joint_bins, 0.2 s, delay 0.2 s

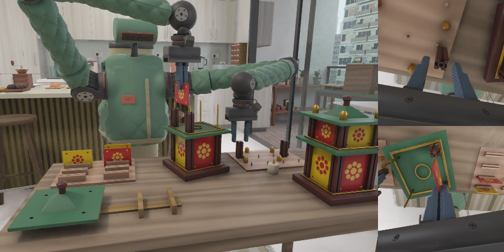R joints 133 16 -113 102 -49 76 58, 649 103 1052, -2 -1 -100, 24 -97 0, 2. L joints 119 69 -117 128 97 -84 -126, 591 345 846, 0 0 -100, -5 -100 0, 38. Torso joints 460. Camera 1490 -108 1115, -94 26 -22, 27 96 1

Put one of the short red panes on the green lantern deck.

127 128 127 129 127 126 129 0 126 128 128 128 126 129 128 89 128
